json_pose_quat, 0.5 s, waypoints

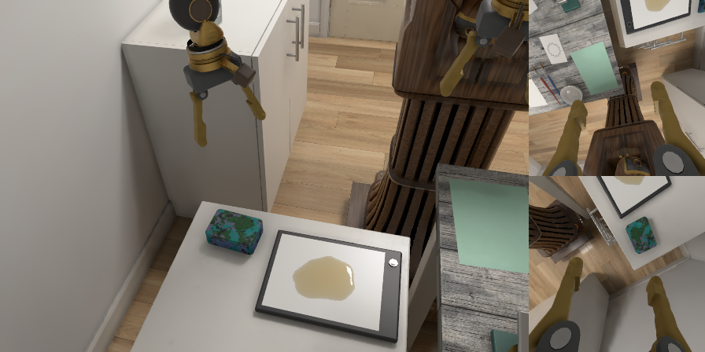R 459 -444 936, 7 18 -98, 69 -72 -8, 100. L 427 -50 1040, 0 0 -100, 0 -100 0, 100. Camera 1008 -214 1407, -67 -21 -71, -26 97 -5
{"right": {"position": [0.459, -0.444, 0.936], "rotation": [0.070, -0.925, -0.368, -0.067], "gripper": 0.100}, "left": {"position": [0.427, -0.050, 1.040], "rotation": [0.002, -1.000, 0.000, 0.000], "gripper": 0.100}}

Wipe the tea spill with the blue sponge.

{"right": {"position": [0.532, -0.441, 0.881], "rotation": [0.101, -0.824, -0.547, -0.108]}, "left": {"position": [0.427, -0.049, 1.040], "rotation": [0.002, -1.000, 0.001, 0.000]}}
